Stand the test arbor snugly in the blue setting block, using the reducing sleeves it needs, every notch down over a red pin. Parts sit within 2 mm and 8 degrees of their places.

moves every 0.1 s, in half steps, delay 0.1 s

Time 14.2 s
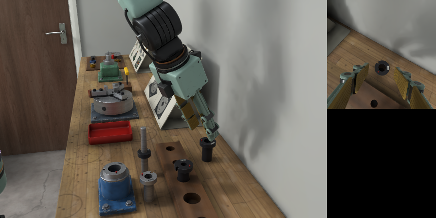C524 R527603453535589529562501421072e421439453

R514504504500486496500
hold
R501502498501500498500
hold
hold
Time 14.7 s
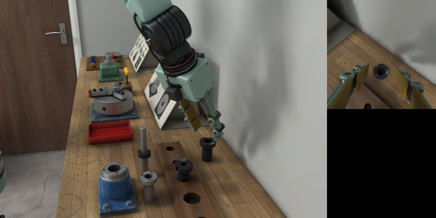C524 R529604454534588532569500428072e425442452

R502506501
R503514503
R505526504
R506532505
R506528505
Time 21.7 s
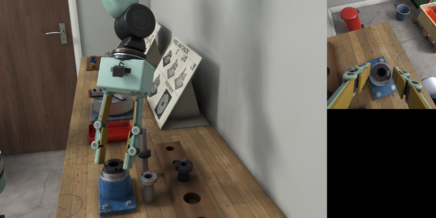C524 R468604414486588454405500530064e416431466

R500496500
R500484500
R500472500500498500500
R504468500502492501500
R510476498503484499500
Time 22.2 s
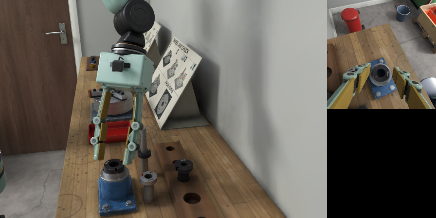C524 R468600414487588454404500528064e414430467

R517490497504474500500
R521496497504462500500
R531498495504448500500
R536498493505438498500
R539502492507432499500
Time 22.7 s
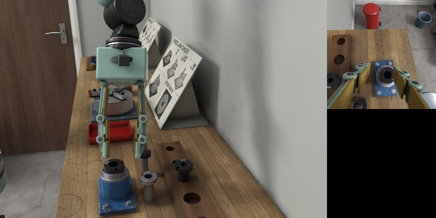C524 R474598413501590456400499494064e408425467

R541504492505430498500
R539510492505434498500
R536516493503442499500
R530520492503452499500
R524518496503464499500
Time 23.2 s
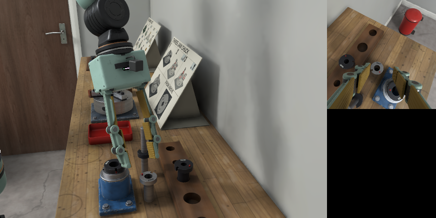C524 R484601411523591466420499440064e404424460

R516512494501478498500
R510508498501488498500
R504502500501494498500
hold
hold
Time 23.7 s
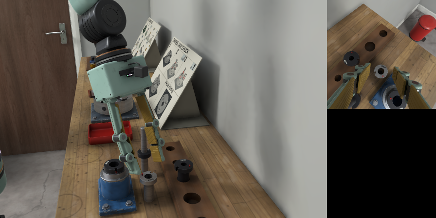C524 R487603411529591471430500429064e405425456

R500500500
R500502500
R501508498
R503518497
R504530495
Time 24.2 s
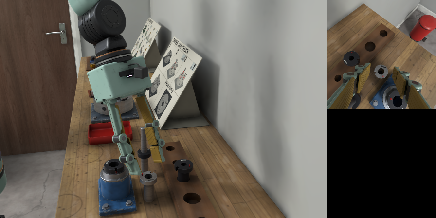C524 R487604411529591472430500429064e405426456

R504532495
R504524495
R503514497
R501508498
R500502500
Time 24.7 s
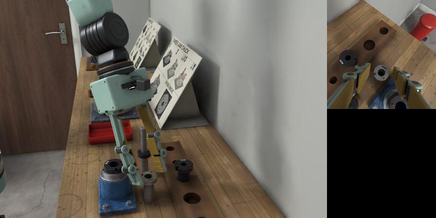C524 R488611410529591472430500429064e410430454

hold
hold
R500500500500500500460
R500500500500500500460
R500500500500500500460
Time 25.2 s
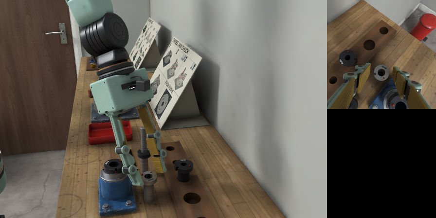C524 R488611410529591472430500429058e410430454

R500500500500500500460
R500500500500500500490
R500500500500500500490
R500494500500500500490
R498480499
R493454501500504500500
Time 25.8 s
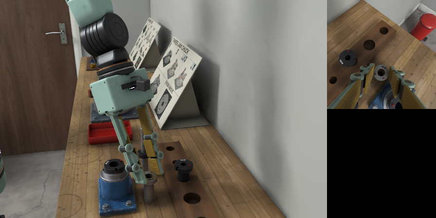C524 R488610410529591472430500429042e410430454

R485420504498510495500
R472398507497518492500
R458392509495528491500
R451410511497538497500
R446442513499548502500
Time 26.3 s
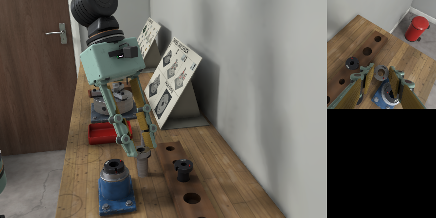C524 R483589411530589466421503438041e393417461

R447474511504550506500
R451498511506544507500
R458508509505534509500
R473510505504524506500
R485508504502514505500
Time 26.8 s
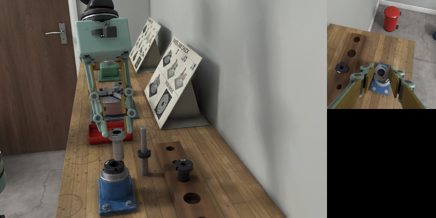C524 R469582413513591460404502473041e387413468

R493504501
hold
hold
hold
R500506500
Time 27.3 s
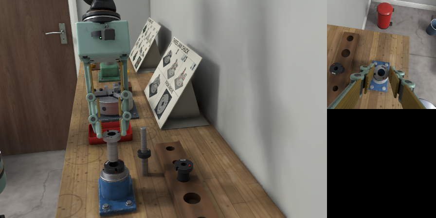C524 R467583414508591460402500479041e389414468

R500512500499502497500
R500516500
R500516500
R500520500
R500526500
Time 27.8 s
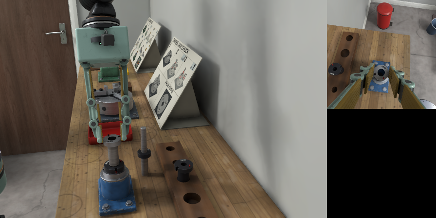C524 R467587414509591460402501480041e391415467

R500534500
R500540500
R500542500
R500538500
R499528502
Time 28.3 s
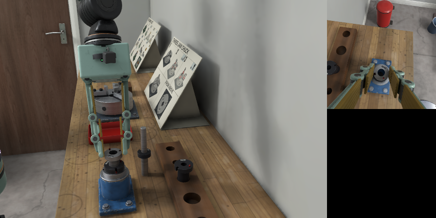C524 R467597413509591460402501480041e398419465

R499522502
R499514502
R500508500
hold
hold
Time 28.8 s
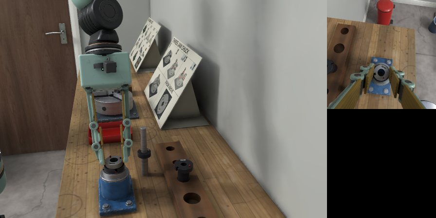C524 R467601414509591460402501480041e402422464

R498502499500500500514
hold
hold
hold
hold
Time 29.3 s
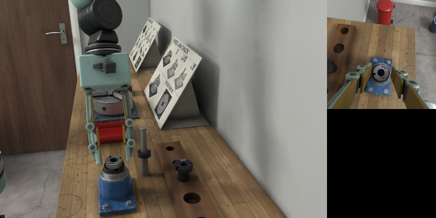C524 R467601413509591460402501480056e402422464

hold
R500492500
R500478500
R505456509501496498500
R512432521500490496500
R526430543497482497500
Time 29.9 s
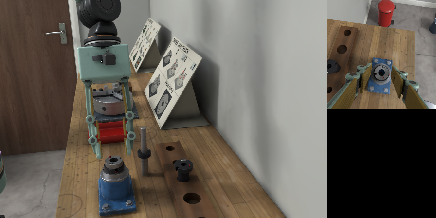C524 R468595415511591460403502477056e398420465

R543450568496472498500
R556476585497466501500
R557490588497464503500
R549498575498470504500
R534502551501478503500
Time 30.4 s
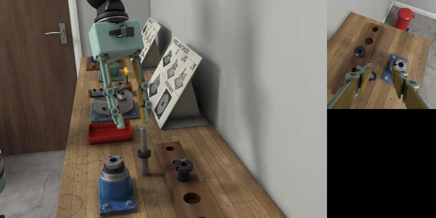C524 R479585434521590461412500452056e391414476

R518504528502488501500
R506504511503494499500
R503502503
hold
hold
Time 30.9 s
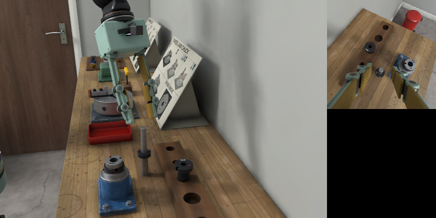C524 R482585439523590463416499446056e393415479

R501508498500500500482
R502514496
R504528495
R505538494
R506544492
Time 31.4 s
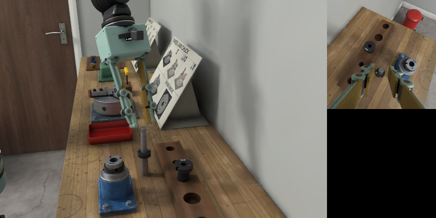C524 R483590439523590463416499446038e395416478

R503542493
R503530495501500498500
R502518496
R501508498
hold
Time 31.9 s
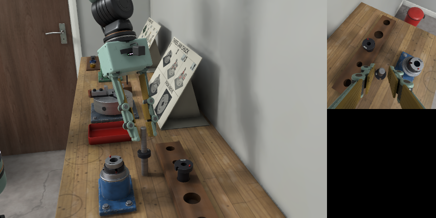C524 R484598437524590464416500446038e403421476

hold
hold
R500500500500500500462
hold
hold
hold
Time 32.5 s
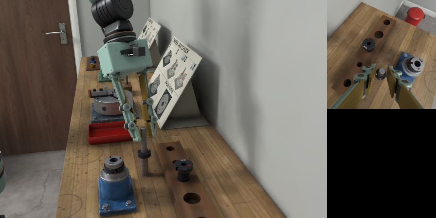C524 R484598437524590464416500446025e403421476

hold
hold
R498490499
R499474497
R493442492499500497500
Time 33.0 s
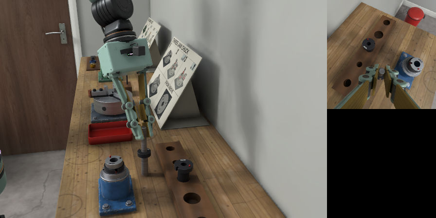C524 R484597437524590464416500446015e403421476

R483404484499500493500
R470382471498498490500
R458380457498498490500
R455406444497496497500
R455440440497496503500
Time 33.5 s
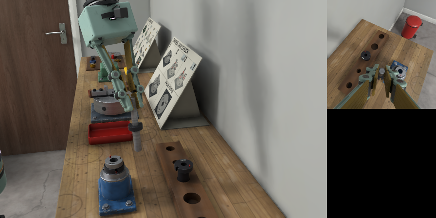C524 R477571429530588464417506444015e379408476

R461474440497496507500
R464496444498498508500
R471504454500500509500
R480506467
R488504483
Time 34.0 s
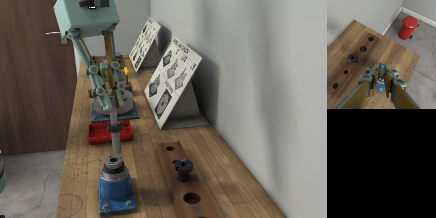C524 R468567415526590466419501441015e368405471

R494500495497500501500
hold
hold
R502504501
R500512500502500501500
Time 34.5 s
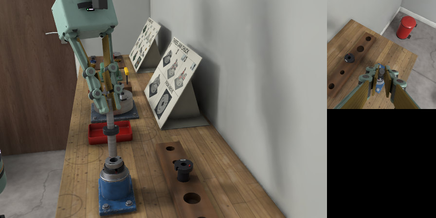C524 R467567414525590464419500442015e369405470

R500516500
R499514502
R499518502
R499524502
R500536500
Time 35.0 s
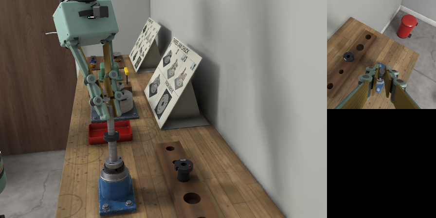C524 R467572414525590465419500442015e372406469

R500544500
R500548500
R499544502
R499530502
R499520502
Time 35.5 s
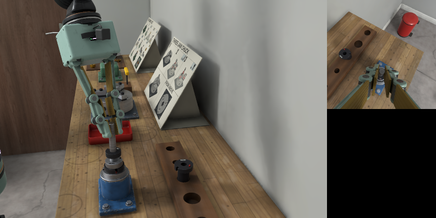C524 R467584414525590465419500442015e381411466

R497512501
R497508501
hold
R500500500
hold
